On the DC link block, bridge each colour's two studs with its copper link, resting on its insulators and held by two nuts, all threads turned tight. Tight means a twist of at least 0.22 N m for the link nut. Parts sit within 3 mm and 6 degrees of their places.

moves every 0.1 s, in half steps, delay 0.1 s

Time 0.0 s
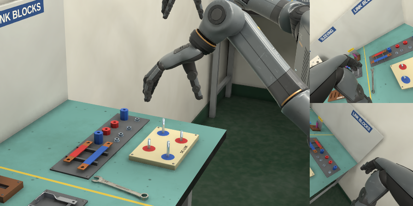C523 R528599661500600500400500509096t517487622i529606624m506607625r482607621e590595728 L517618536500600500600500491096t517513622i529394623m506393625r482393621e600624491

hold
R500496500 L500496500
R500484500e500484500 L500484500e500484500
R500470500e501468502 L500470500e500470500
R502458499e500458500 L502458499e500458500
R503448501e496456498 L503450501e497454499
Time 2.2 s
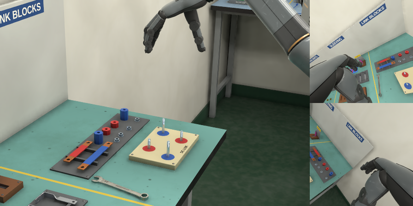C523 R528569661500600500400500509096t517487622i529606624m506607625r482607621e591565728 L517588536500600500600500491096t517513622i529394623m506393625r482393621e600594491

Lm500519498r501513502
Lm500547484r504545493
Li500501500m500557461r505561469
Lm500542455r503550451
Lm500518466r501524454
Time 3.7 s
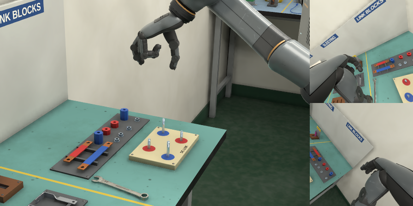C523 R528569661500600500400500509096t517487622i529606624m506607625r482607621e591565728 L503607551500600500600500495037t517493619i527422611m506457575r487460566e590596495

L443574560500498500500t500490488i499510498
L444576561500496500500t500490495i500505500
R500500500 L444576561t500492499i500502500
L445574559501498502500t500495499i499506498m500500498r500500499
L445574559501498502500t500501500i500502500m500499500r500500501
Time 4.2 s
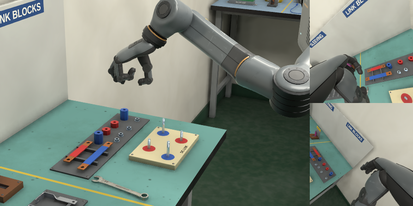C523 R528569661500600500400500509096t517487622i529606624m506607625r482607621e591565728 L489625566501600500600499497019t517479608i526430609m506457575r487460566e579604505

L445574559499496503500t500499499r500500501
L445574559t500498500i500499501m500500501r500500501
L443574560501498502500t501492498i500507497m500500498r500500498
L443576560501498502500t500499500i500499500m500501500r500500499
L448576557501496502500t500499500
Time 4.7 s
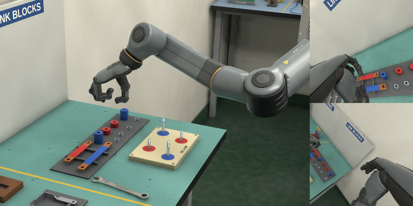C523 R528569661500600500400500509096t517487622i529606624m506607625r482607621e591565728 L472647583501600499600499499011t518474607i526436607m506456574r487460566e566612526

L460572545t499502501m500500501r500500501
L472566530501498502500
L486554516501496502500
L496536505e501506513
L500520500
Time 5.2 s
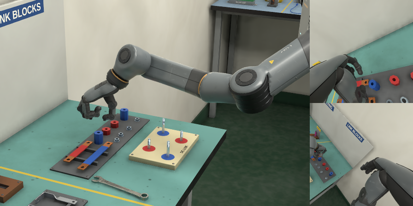C523 R528569661500600500400500509096t517487622i529606624m506607625r482607621e591565728 L465662591501600500600499502015t517476608i526432609m506456575r487460567e563616537

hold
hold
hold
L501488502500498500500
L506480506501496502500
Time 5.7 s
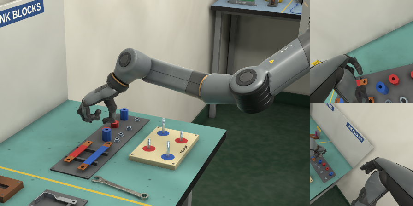C523 R528569661500600500400500509096t517487622i529606624m506607625r482607621e591565728 L465662591500600500600500503015t517476608i526432609m506456575r487460567e564616537

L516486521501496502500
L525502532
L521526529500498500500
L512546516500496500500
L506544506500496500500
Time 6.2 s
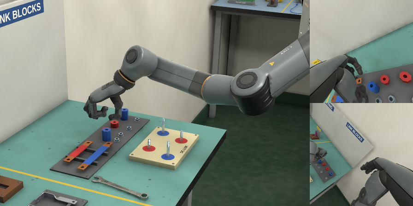C523 R529569661500600500400500509096t517487622i529606624m506607625r482607621e591565728 L469666596499600501600501506015t517476608i526432609m506456575r487460567e565619539

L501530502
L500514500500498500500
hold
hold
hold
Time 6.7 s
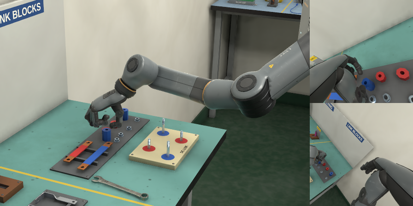C523 R528569661500600500400500509096t517487622i529606624m506607625r482607621e591565728 L469670597499600501600501508015t517476608i526432609m506456575r487460567e566620541

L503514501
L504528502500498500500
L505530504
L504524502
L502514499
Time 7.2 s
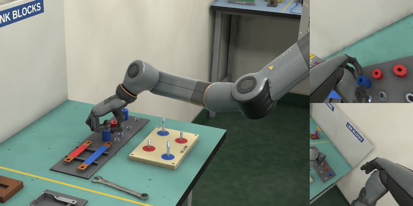C523 R528569661500600500400500509096t517487622i529606624m506607625r482607621e591565728 L470676597499600501600500509015t517476608i526432609m506456575r487460567e567622542

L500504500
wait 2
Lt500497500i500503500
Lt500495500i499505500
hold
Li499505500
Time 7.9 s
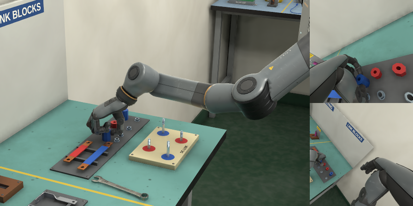C523 R528569661500600500400500509096t517487622i529606624m506607625r482607621e591565728 L470676597499600501600501509011t517473608i526435609m506456575r487460567e567622542

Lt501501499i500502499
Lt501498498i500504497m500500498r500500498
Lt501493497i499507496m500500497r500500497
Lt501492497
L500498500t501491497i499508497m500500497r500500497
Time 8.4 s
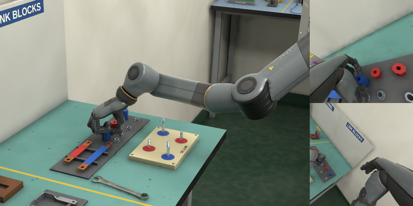C523 R528569661500600500400500509096t517487622i529606624m506607625r482607621e591565728 L470676597499600501600501509009t517473607i525437608m506456573r487460565e567622542

L500488500m500500497r500500497
L500472500m500500497e494490487
L500450500501500502500i499509496m500500497r500500497e493484481
L504432495
L526426481m500500497r500500497
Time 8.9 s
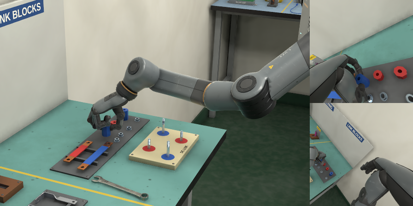C523 R528569661500600500400500509096t517487622i529606624m506607625r482607621e591565728 L470668597498600501600501509009t517472607i525437609m506456568r487460560e565620539

L551434465
L573460451m500500497r500499498
L588486441
L594500435e568506414
L594500435500502500500m500499498r500499499e573496413
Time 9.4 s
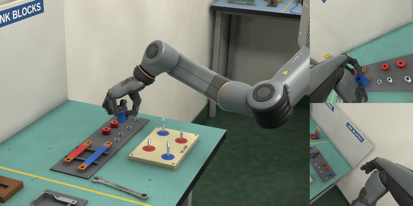C523 R528569661500600499400500509096t517487622i529606624m506607625r482607621e591565728 L485657587498600501600502509009t517472607i525437609m506456565r487459558e574621524

L593500438
L592502439
L580504447
L566506458
L544510472
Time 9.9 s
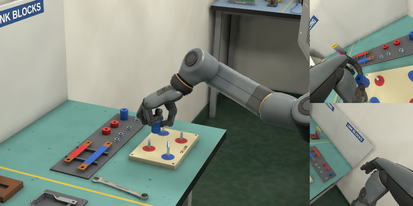C523 R529569661500600499400500509096t517487622i529606624m506607625r482607621e591565728 L510657570497600501600503508009t517472607i525437609m506455563r487458557e598618502

L524514482
L510510494
hold
L502500499
hold
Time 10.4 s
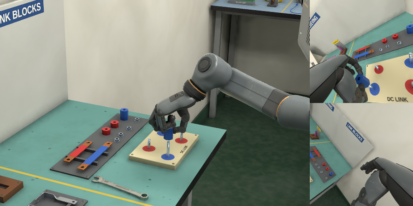C523 R528569661500600500400500509096t517487622i529606624m506607625r482607621e591565728 L515659567497600501600502508009t517472607i525437609m506455563r487458557e602617500

hold
L500506500499500503500
L500510500498500504500
L502512499
L502512499
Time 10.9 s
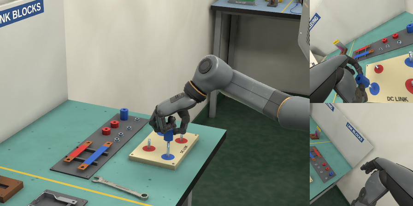C523 R528569661500600500400500509096t517487622i529606624m506607625r482607621e591565728 L515660567496600500600504508009t517472607i525437609m506455563r487458557e603618500

L500512500
L500510500
L500510500
L500510500e500498500
L500512500e500498500
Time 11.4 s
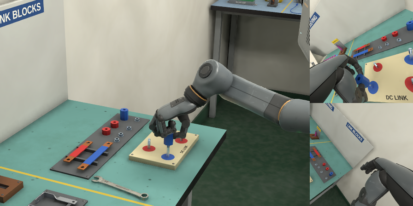C523 R528569661500600500400500509096t517487622i529606624m506607625r482607621e591565728 L515664567496600500600504508009t517472607i525437609m506455563r487458557e603619500

L500512500e500502500
L500512500
L500510500
L501510502
L501510502
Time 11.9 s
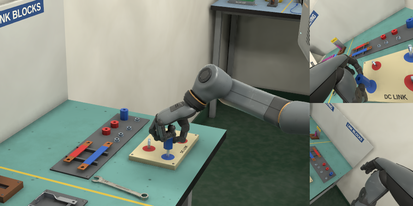C523 R528569661500600500400500509096t517487622i529606624m506607625r482607621e591565728 L515667567496600500600504508009t517472607i525437609m506455563r487458557e604619501

L500510500
L501512497
L502512499
L500512500
L500512500
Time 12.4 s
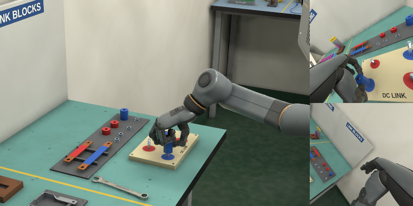C523 R528569661500600500400500509096t517487622i529606624m506607625r482607621e591565728 L515670567496600500600504508009t517471607i525437609m506455563r487458557e604621501

L500510500
L500510500
L500512500
L500512500
L500508500
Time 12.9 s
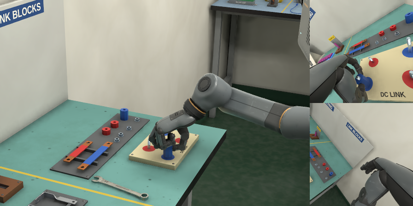C523 R528569661500600500400500509096t517487622i529606624m506607625r482607621e591565728 L515673567496600500600504508009t517471607i525437609m506455563r487458557e604622502

hold
hold
Lt501495499i499507497r500499500
Lt500498500i500502499r500499500
Lt500501500i500499500r500501500
Lt500502500i500498500r500501500
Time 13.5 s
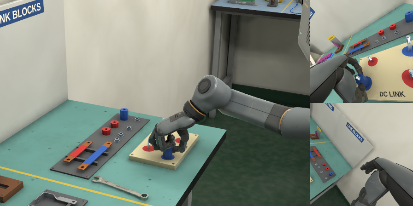C523 R528569661500600500400500509096t517487622i529606624m506607625r482607621e591565728 L515674567496600500600504508009t516472607i525437609m506455563r486457557e605622502

Lt500503500i500498500
Lt500503500i500498500
Lt500506501i500494500m500501502r500500502
Lt501504500m500501507r500501505
Lm500502507r500501507
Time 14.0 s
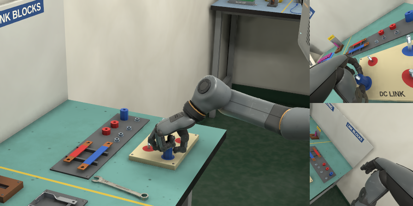C523 R528569661500600500400500509096t517487622i529606624m506607625r482607621e591565728 L515674567496600500600504508015t516476607i526433609m506455563r487458557e605622502

Lm500501507r500501506
L500496500m500500506r500500505
L500484500r500500503
L499472506r500500502
L491460520
